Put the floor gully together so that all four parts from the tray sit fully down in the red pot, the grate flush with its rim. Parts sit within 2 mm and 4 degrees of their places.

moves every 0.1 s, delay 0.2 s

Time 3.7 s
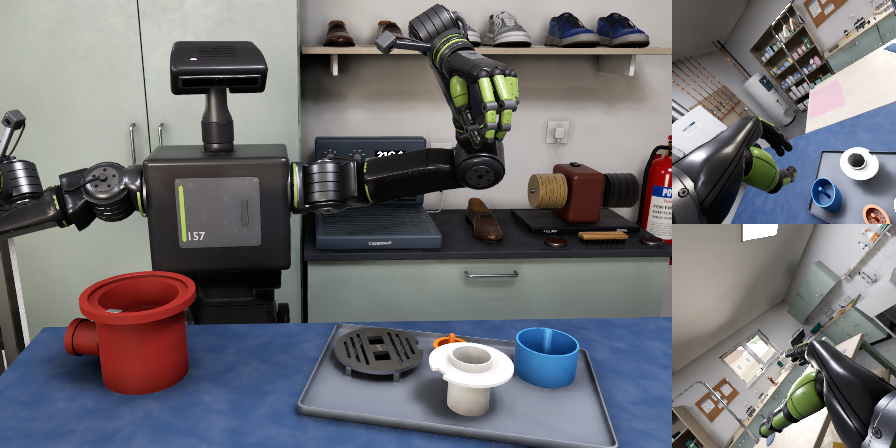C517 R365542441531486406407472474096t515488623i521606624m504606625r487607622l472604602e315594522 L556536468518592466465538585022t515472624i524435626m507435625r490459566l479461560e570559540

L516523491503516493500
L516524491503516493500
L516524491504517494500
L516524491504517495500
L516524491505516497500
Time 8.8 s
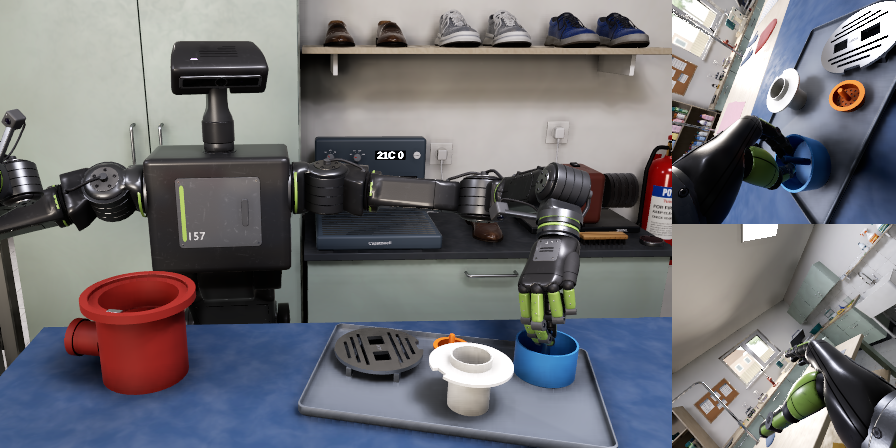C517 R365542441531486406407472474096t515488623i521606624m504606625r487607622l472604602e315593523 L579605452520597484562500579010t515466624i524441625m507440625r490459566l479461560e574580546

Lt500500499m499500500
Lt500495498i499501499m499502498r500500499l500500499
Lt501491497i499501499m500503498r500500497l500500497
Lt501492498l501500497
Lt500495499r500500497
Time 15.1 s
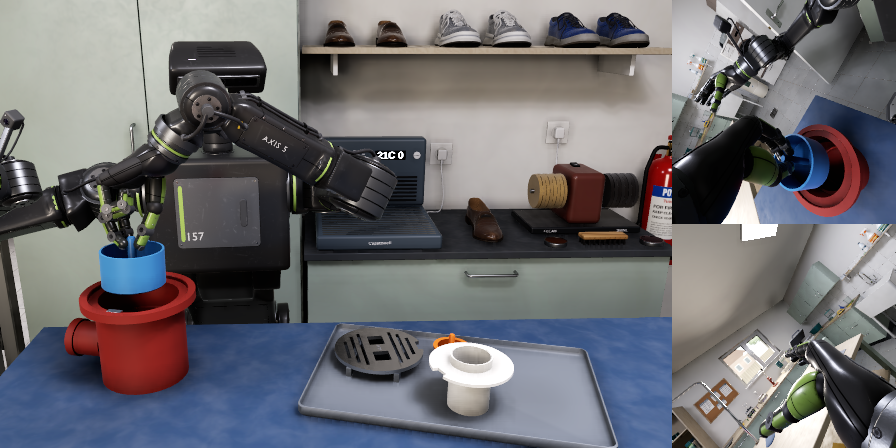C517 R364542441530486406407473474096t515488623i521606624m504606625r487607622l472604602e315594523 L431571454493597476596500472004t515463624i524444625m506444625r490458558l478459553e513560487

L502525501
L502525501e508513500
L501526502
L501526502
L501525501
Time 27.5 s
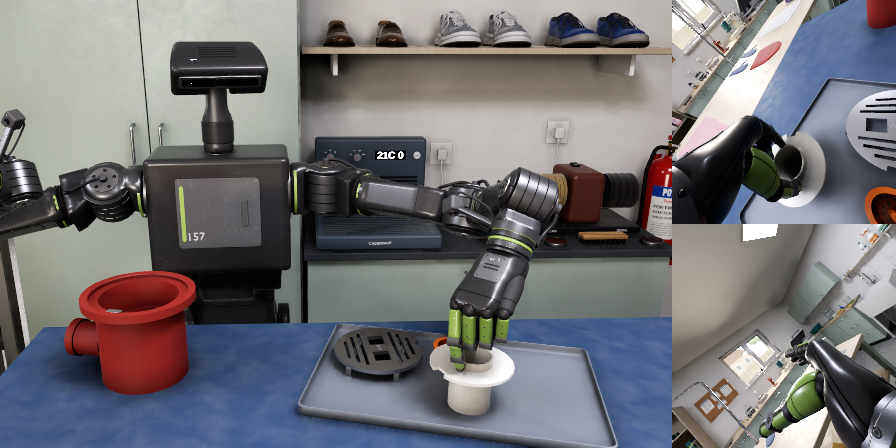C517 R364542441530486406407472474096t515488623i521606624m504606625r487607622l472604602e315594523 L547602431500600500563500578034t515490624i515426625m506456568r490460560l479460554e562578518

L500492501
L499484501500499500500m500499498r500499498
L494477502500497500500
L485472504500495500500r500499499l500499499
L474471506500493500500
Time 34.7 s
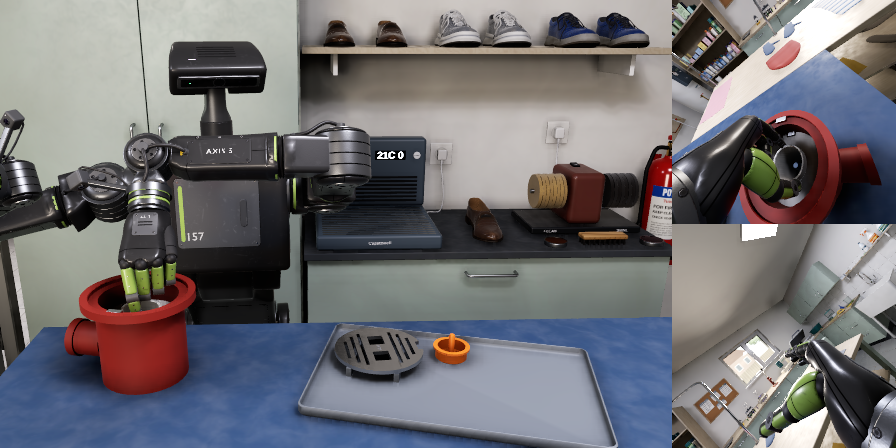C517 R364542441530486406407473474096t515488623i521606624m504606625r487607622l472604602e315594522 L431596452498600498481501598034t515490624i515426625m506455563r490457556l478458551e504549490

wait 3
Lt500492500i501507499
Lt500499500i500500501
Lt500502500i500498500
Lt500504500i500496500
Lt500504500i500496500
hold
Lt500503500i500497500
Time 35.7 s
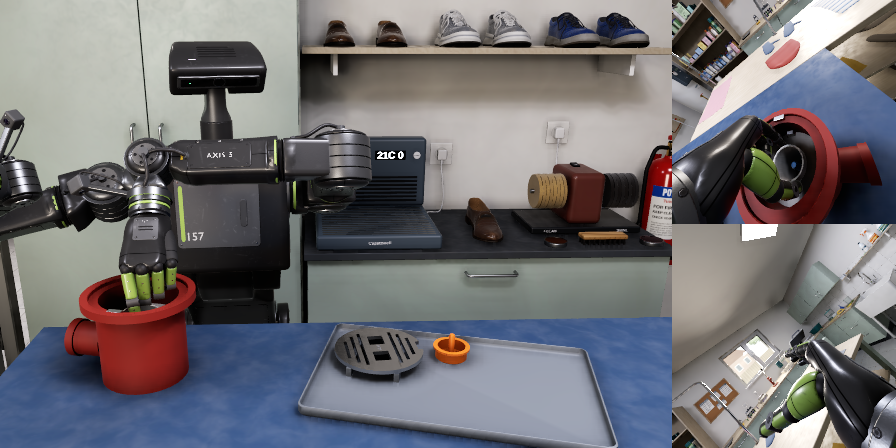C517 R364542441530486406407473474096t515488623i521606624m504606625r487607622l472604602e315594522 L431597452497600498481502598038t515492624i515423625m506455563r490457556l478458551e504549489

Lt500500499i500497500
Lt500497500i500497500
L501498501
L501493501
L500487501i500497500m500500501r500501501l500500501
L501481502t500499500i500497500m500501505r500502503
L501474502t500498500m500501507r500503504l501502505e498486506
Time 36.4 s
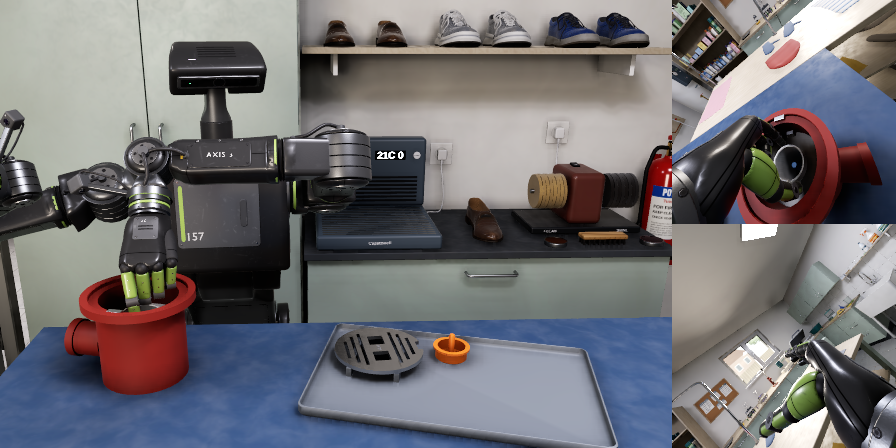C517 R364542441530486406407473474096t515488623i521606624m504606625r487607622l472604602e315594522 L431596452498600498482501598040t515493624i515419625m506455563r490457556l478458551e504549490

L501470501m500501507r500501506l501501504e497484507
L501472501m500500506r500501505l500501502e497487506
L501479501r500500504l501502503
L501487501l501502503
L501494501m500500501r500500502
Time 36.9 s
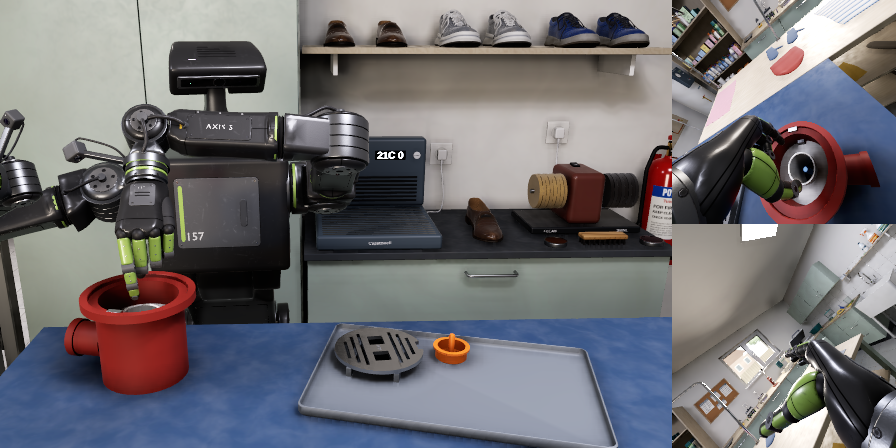C517 R364542441530486406407473474096t515488623i521606624m504606625r487607622l472604602e315594523 L431583452497600498482501598039t515491624i515416625m506457572r490460562l478460556e503543492

Lr500500502
Ll500499501
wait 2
Li501499500m500500501
Lt500505501i502493501m500499512
Lt500512501i505486501m499489532
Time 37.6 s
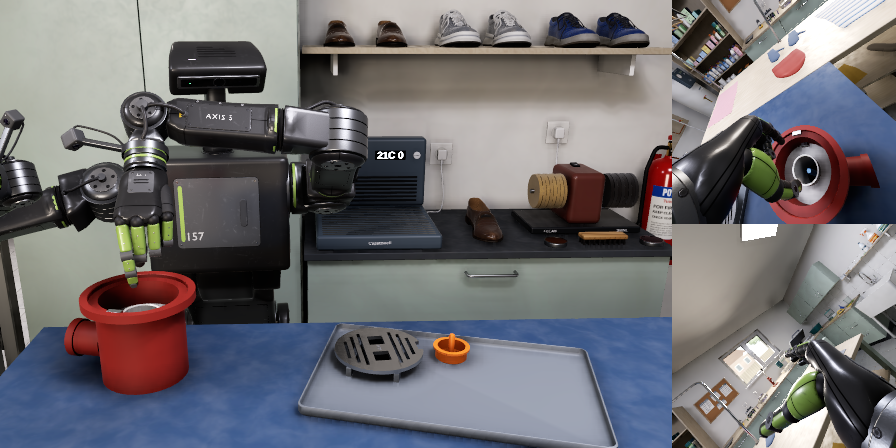C517 R364542441530486406407473474096t515488623i521606624m504606625r487607622l472604602e315594522 L431580452497600498481501598039t515491624i515416625m506457574r490460566l479461559e503541493

Lt500518499i506482499m499460547
Lt501516498i506488498m501441537
Li505492498m501455518
Lm501474502
Lm500489500
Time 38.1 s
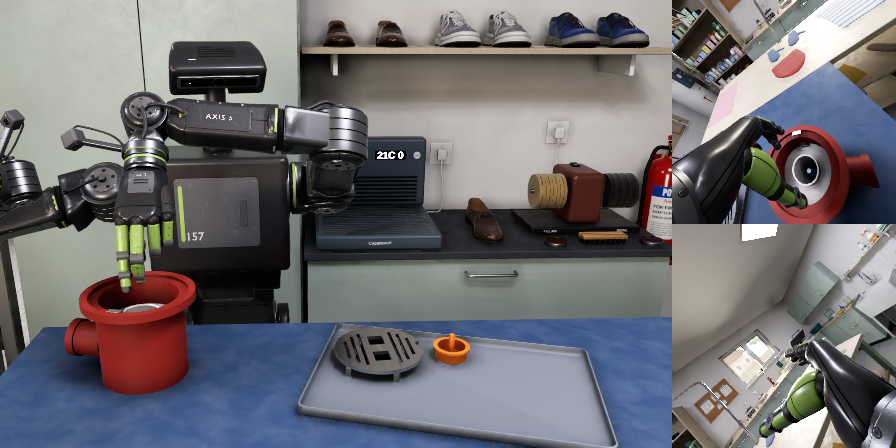C517 R364542441530486406407473474096t515488623i521606624m504606625r487607622l472604602e315594522 L431580452497600498481501598091t515510624i522397625m506411625r490460566l479461559e503541493

hold
L502496501500501500500t500489501i500512501m500511499
L503492501499501500500m500512499
L513488503496502501500t499486500i500513500m500511499
L530487505493503502500t499488500i500511500m500512500
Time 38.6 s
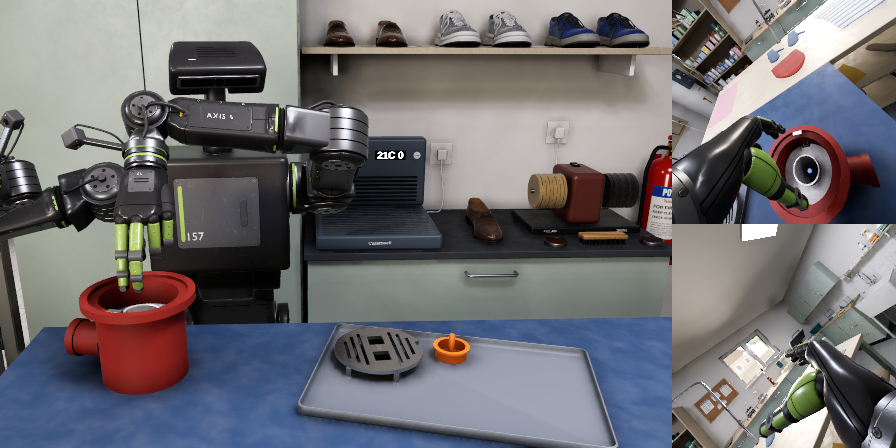C517 R364542441530486406407473474096t515488623i521606624m504606625r487607622l472604602e315594522 L431579452498600498482502598090t516506624i524401626m506401625r490460566l479461559e503541493

L544491506489504502500t500487500i500513500m500512500
L551498507486505503500t500486500i500513500m500512500e559506516
L552504508486506503500t500488500i500512500m500512500e562512520
L552507508486506501500t500490500i500512500m500512500e560517524
L551509508488506499500t500491500i500512500m500511500e556520528
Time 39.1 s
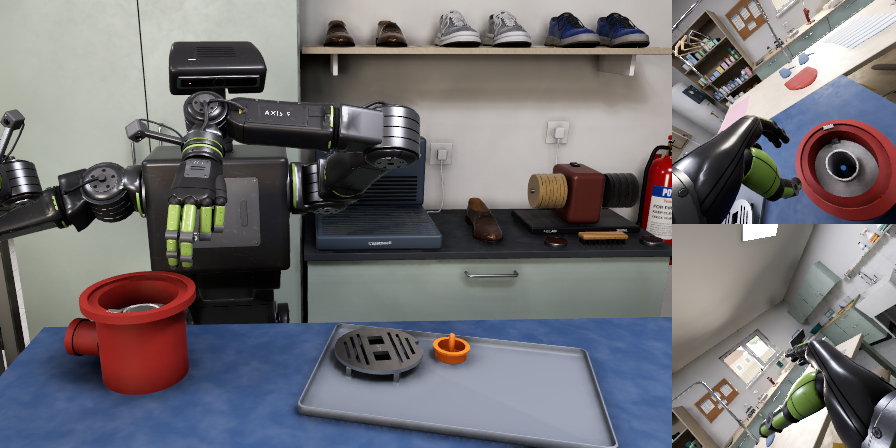C517 R364542441531486406407472474096t515488623i521606624m504606625r487607622l472604602e315594522 L451576454493598479489520597051t515486624i524421625m506419625r490460566l479461559e524542498

L550510507490506498500t500491500i500505500m500510500e552522533
L550510506493505496500t500492500i500505500m500504500
L551510506497505494500t500497500i500503500m500504500
L550510506499505492500i500501500m501500500
L550510505500505492500t501493498i499504499m500505499r500500499
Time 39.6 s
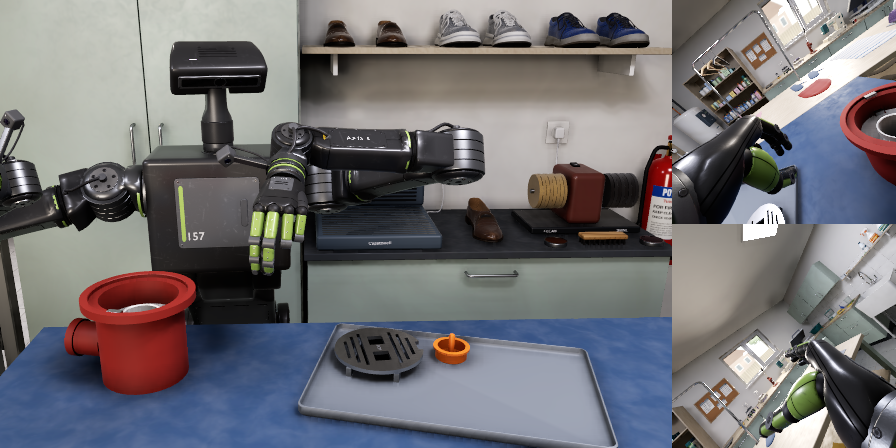C517 R364542441531486406407472474096t515488623i521606624m504606625r487607622l472604602e315594523 L479581457493592462501538592024t515473624i524433625m506433625r490460566l479461559e554553515

L549510505501506492500t500498500i500501500m500501500r501500500
L549510505502506492500t501493498i499504499m500503499r500500499
L549510504504505491500t500503501i500499501m500499501r500500501
L549510504507504490500t500502501
L549510504509504490500t499503501i500498500
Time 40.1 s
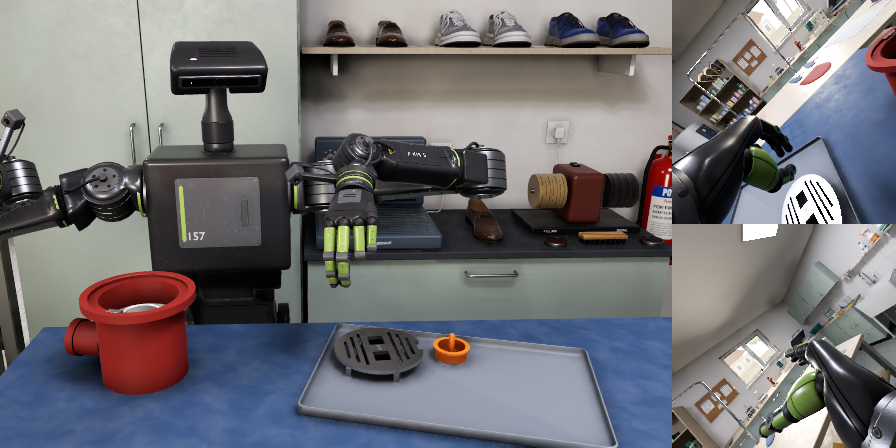C517 R364542441531486406407472474096t515488623i521606624m504606625r487607622l472604602e315594523 L507587459504593463516535592015t516468623i523437625m506437624r490460566l479461559e571566538

L549511503509504491500
L548512503509504492500r500500499
L546513503508504493500
L540513503506504495500
L530514503503503496500
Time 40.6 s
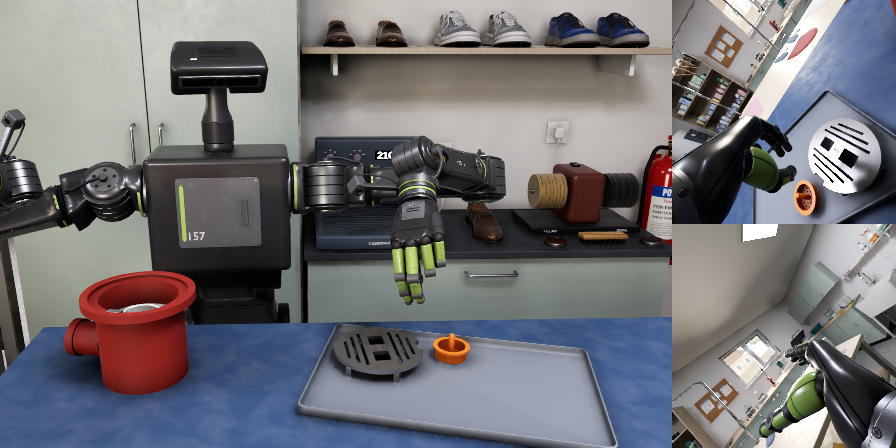C517 R364542441531486406407472474096t515488623i521606624m504606625r487607622l472604602e315594523 L534594462517596478528517595020t515470624i523436625m506436626r490460566l479461559e575572553

L519513502502502498500
L510510501501501499500
L504507500500501499500
L501504500
hold
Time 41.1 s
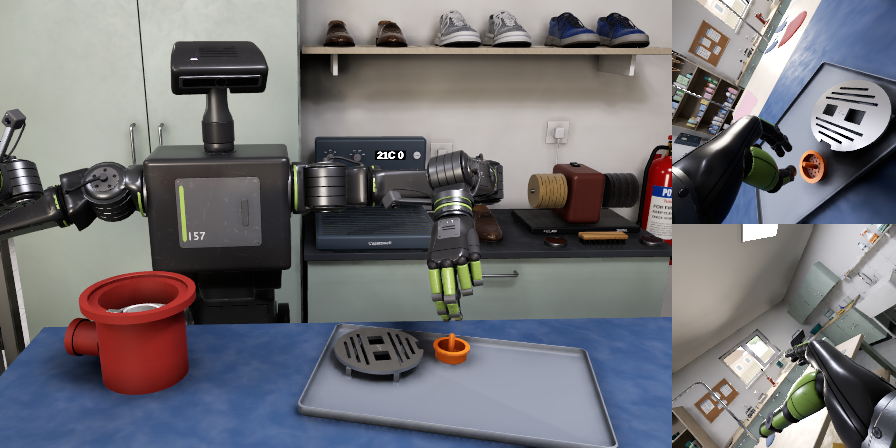C517 R365542441531486406407472474096t515488623i521606624m504606625r487607622l472604602e315594523 L547601463521596482533510594020t515470624i523435625m506436626r490460566l479461559e576575560

hold
L499499501
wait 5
L499499499
hold
L499500500
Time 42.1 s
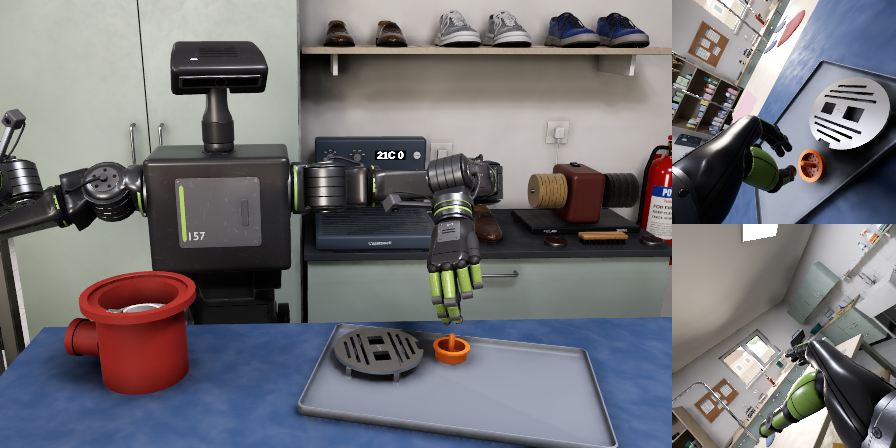C517 R364542441531486406407472474096t515488623i521606624m504606625r487607622l472604602e315594523 L547602463521596482533510594020t515470624i523435625m506436626r490460566l479461559e576576560

hold
hold
L500502501
L500505501
L500511502
L500515503
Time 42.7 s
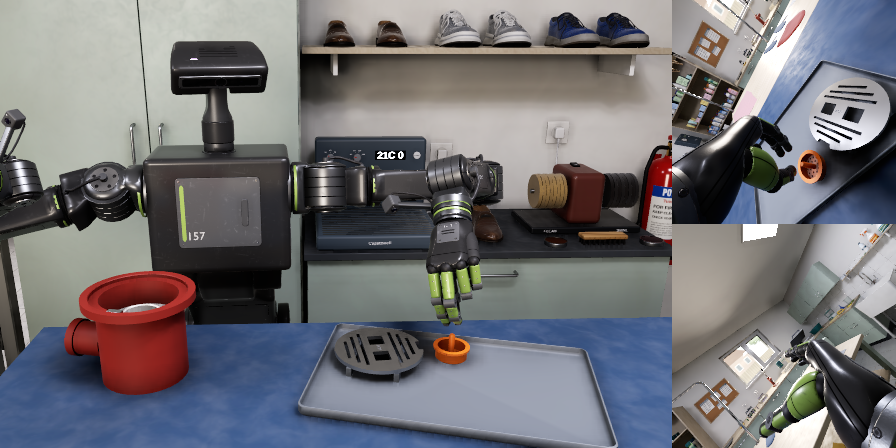C517 R364542441530486406407472474096t515488623i521606624m504606625r487607622l472604602e315594523 L546602463521596482533510594020t515470624i523435625m506436626r490460566l479461559e576576560

L500515502
L499513501
L499509501
L500506500
L500504500
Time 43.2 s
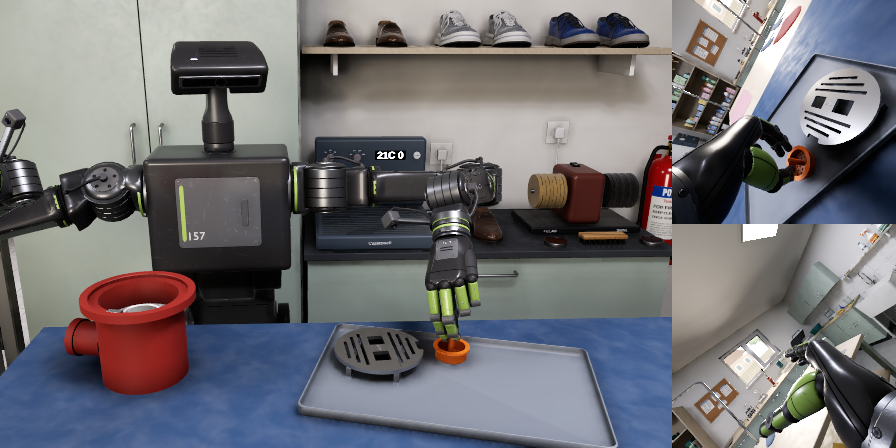C517 R364542441531486406407472474096t515488623i521606624m504606625r487607622l472604602e315594523 L546610464521596482533510594020t515470624i523435625m506436626r490460566l479461559e576577562

hold
hold
hold
Lt500496500i500503500m500505499
Lm500505499
Lt500496500i500504500m500505500
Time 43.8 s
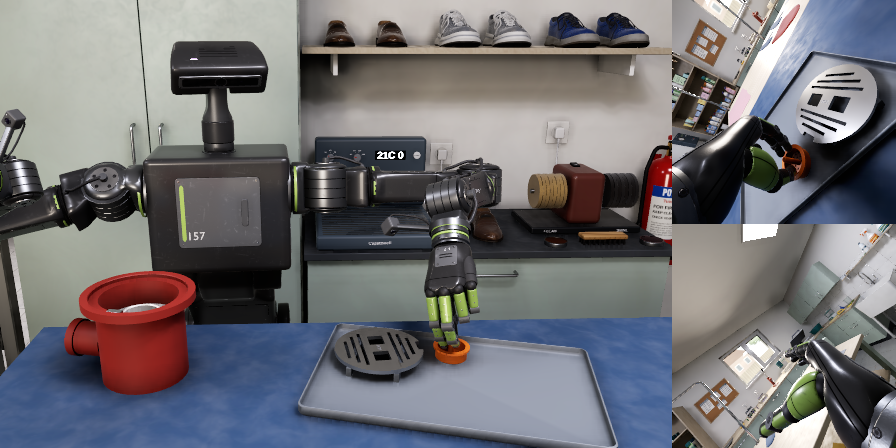C517 R364542441530486406407472474096t515488623i521606624m504606625r487607622l472604602e315594523 L546612464521596482533510594019t515470624i523436625m506436626r490460566l479461559e576577562

Lt500496500i500504500m500504500
Li500504500m500504500
Lt500496500i500504500m500505500
Lt500496500i500504500m500504500
Lt500498500i500504500m500505500
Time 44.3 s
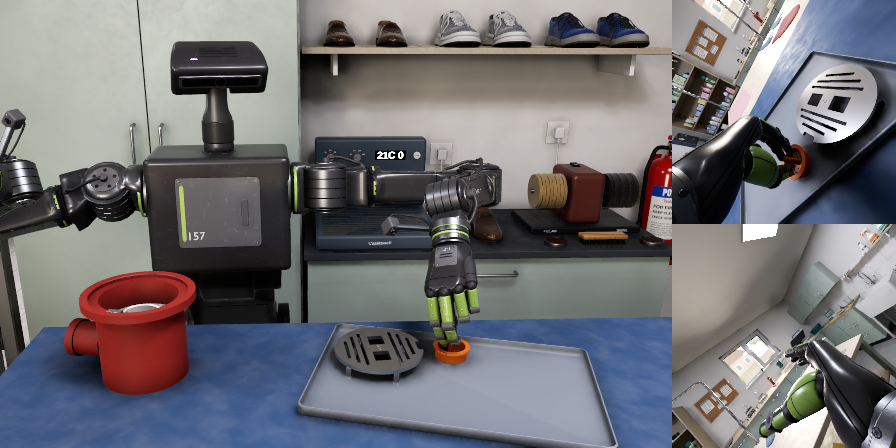C517 R364542441530486406407472474096t515488623i521606624m504606625r487607622l472604602e315594523 L546612464521596482533510594007t515464624i523442625m506444625r490460566l479461559e576577562

Lt500501500i500504500m500499500
Li500504500
Lt500497499i500500499m500502499
Lt500492498i500500499m500505498r500500498l500500499
Lt500493499m500504499r500500497l500500498
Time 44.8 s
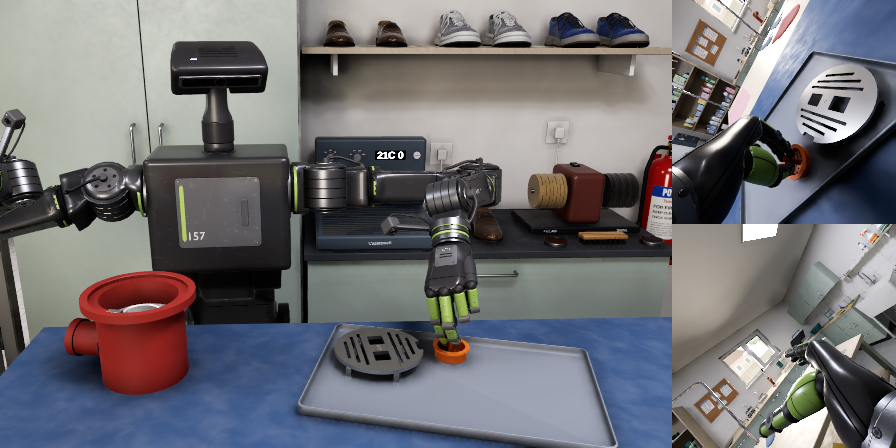C517 R364542441530486406407472474096t515488623i521606624m504606625r487607622l472604602e315594523 L546612464521596482533510594004t515464625i524447626m506444626r490460566l479461559e576577562

Lt500495499r500500497l501500497
Li499502500r500500497
Lr500499498l500499498
hold
L500499500
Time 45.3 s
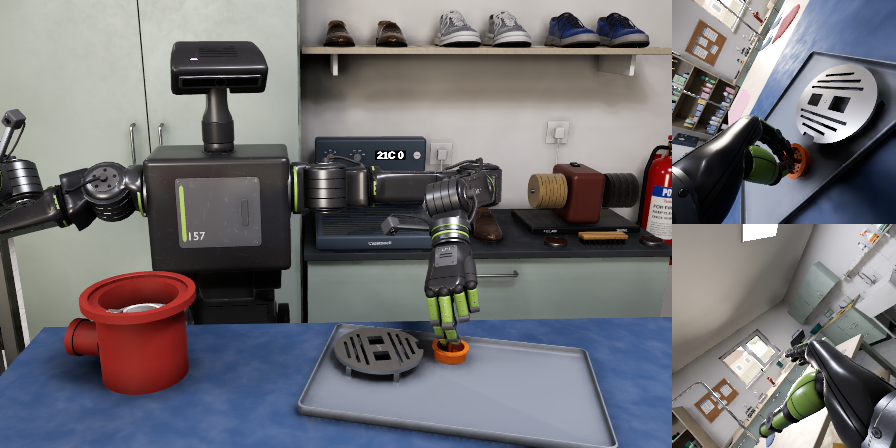C517 R364542441530486406407472474096t515488623i521606624m504606625r487607622l472604602e315594523 L546612464521596482533510594001t515462624i524445625m506446626r490460562l479461556e576577562

L500497500
L500492500
L500485500500501500500
L496477500500503500500
L490470500500506500500
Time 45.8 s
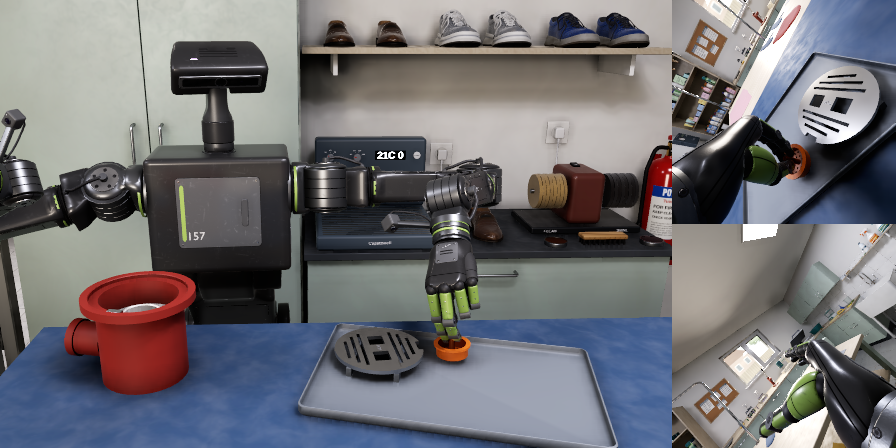C517 R364542441530486406407472474096t515488623i521606624m504606625r487607622l472604602e315594523 L546610463521596482533510594001t515462624i523445625m506446626r490459561l478460555e576577562

L481466499500508500500e498489488
L470467498500509500500e498486482
L460469497500510500500e497484477
L455475497501511500500
L453478496500512500500
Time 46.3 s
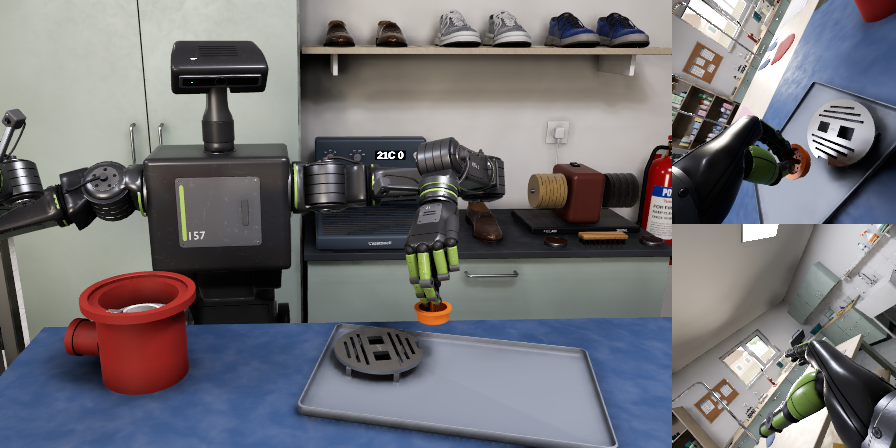C517 R365542441530486406407472474096t515488623i521606624m504606625r487607622l472604602e315593523 L536593463518596479546511588001t515462624i523445625m506446626r490459561l478460555e576573556

L452481496500512500500
L452483497500512500500
L452485497500513501500
L451487497500513501500e485482471
L450488497500513500500e482481470
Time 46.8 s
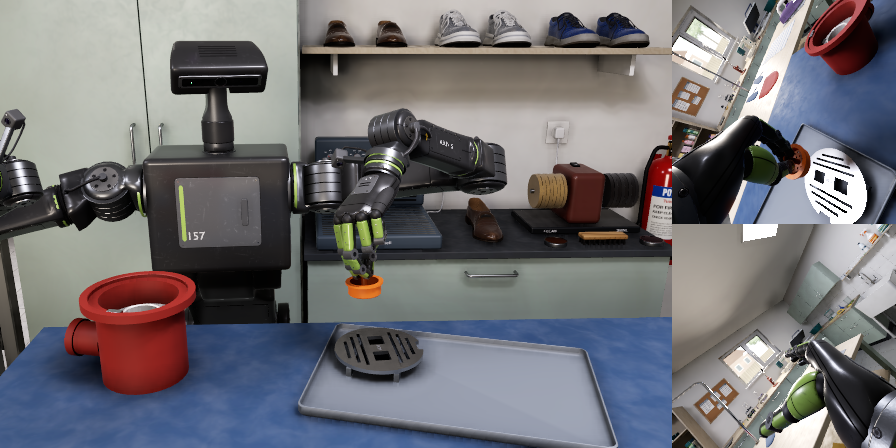C517 R364542441530486406407472474096t515488623i521606624m504606625r487607622l472604602e315594523 L509583460514596476565510576001t515462624i523445625m506446626r490459561l478460555e571564540

L450488497500513500500e480483469
L450489497500513501500e478486469
L451490496500513501500e476487470
L451491496499513501500e473488470
L450492497499512500500
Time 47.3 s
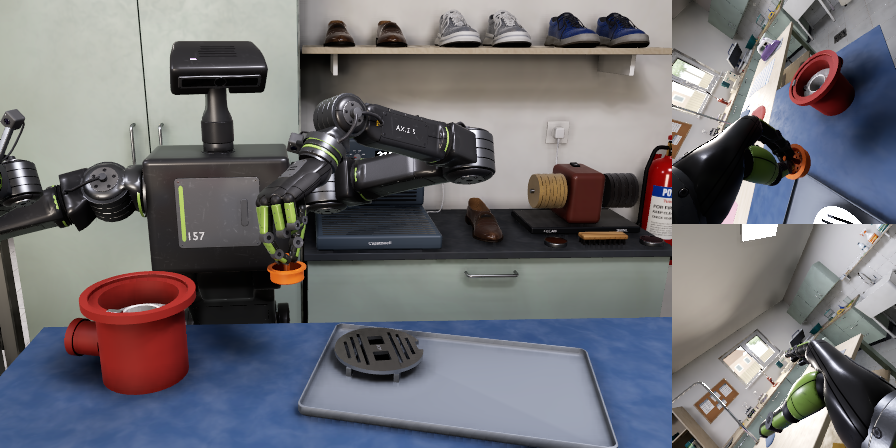C517 R364542441530486406407473474096t515488623i521606624m504606625r487607622l472604602e315594523 L481577458507596474581510557001t515462624i523445625m506446626r490459561l478460555e561554523

L450493498500512500500
L450494497500512501500
L450495496499511501500e465493475
L453497497499510501500e465493478
L457499498500509501500i500502499m500504498r500499499l501500499e467497481
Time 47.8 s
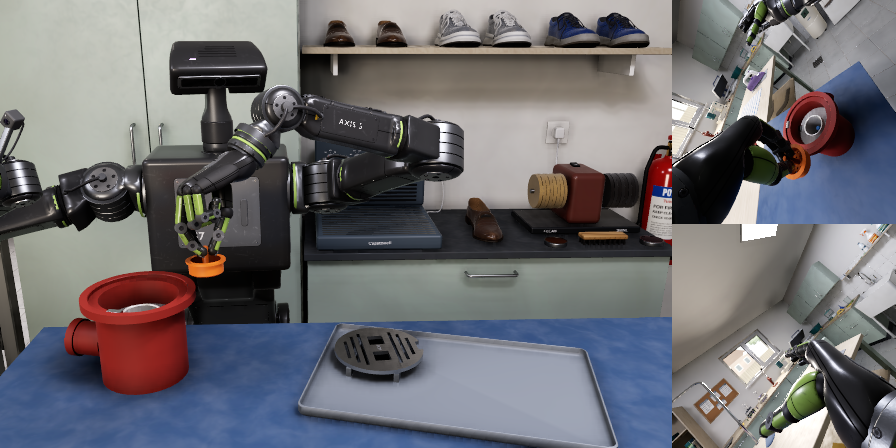C517 R364542441530486406407473474096t515488623i521606624m504606625r487607622l472604602e315594523 L453573455501596473592510537001t515462624i523445625m506446626r490459561l478460555e544549506

L465502499500507501500t500494498i500503499m500505498r500499498
L474504499499505500500
L484505500499503500500t500495499m499504499
L492505500500502501500t500496499i499502500m499503499
L497504501
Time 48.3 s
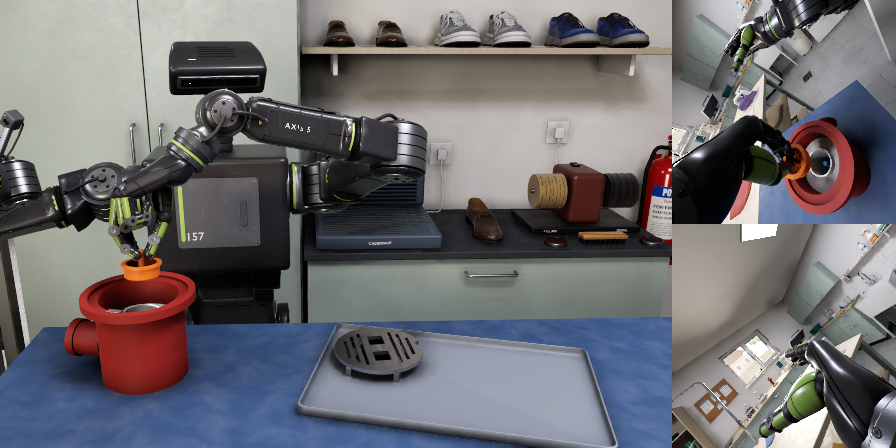C517 R364542441530486406407473474096t515488623i521606624m504606625r487607622l472604602e315594523 L432574453497596473597510524001t515462624i524446625m507447626r490458560l479460554e527547496

Lr500500501
L501500501i500502499
L501500501
hold
hold
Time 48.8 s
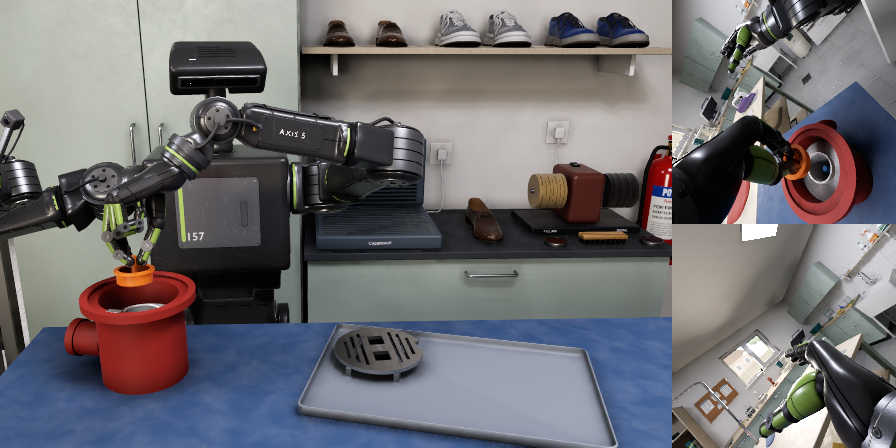C517 R364542441531486406407473474096t515488623i521606624m504606625r487607622l472604602e315594523 L431576453496596473597510523001t515462625i524446626m506447626r490458560l479460554e525549495

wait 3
L502498502
hold
L502498502
hold
hold
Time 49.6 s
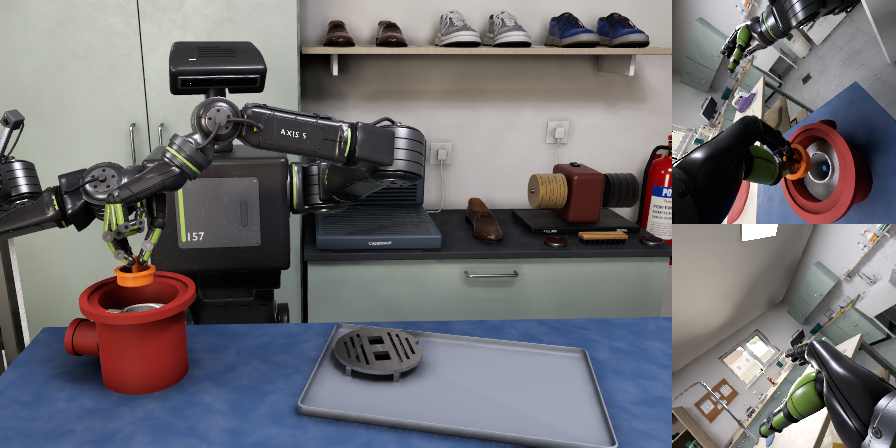C517 R364542441530486406407473474096t515488623i521606624m504606625r487607622l472604602e315594523 L431576453496596473597510523001t515462625i524446625m506447626r490458560l479460554e526549495

L501503501
L501507501502500500500
L502514501505500500500
L502520501507500500500
L502523501505500500500e501511496
L501522501e502508498
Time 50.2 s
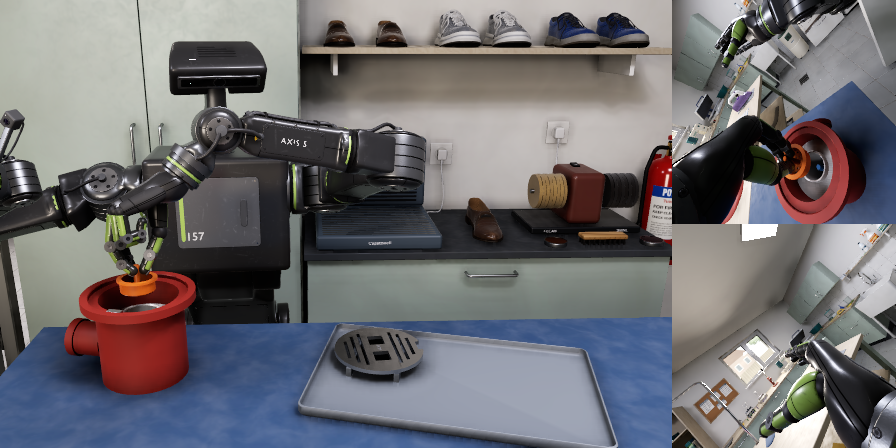C517 R364542441530486406407473474096t515488623i521606624m504606625r487607622l472604602e315594523 L431581454496597478597509523001t515462625i524446625m506447626r490458560l479460554e526551494

L501516502
L501512502
L501508501
L501506500501500500500
L501503501
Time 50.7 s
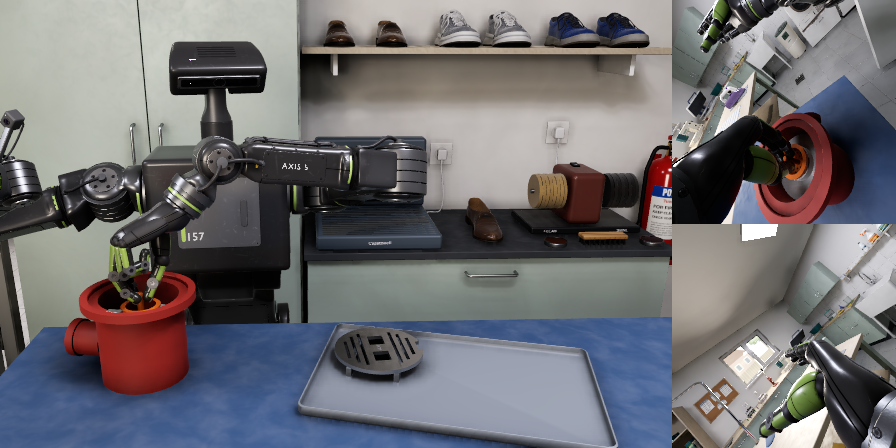C517 R364542441530486406407473474096t515488623i521606624m504606625r487607622l472604602e315594523 L431591454496598481597508523001t515462625i524446625m506447626r490458560l479460554e527555493

L501501501
L501500501
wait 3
L500500500
hold
Lt500497499m500502499
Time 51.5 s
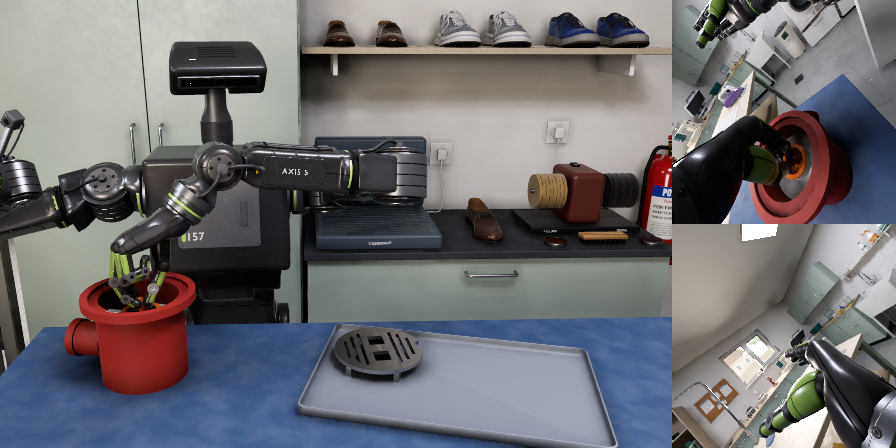C517 R364542441530486406407473474096t515488623i521606624m504606625r487607622l472604602e315594523 L431593454496598482597508523000t515462625i524446625m506447626r490458560l479460554e527557493

Lt500499500i500501500m500501500
Lt500501500i500499500m500499500
Lt500503500i500496500m500496500
Lt500505500i500494500m500494500
Lt500508500i500491500m500489500r500500502l500500502
Lt500505500i500494500m500492500l500501503
Lt500502500m500496500l500502503
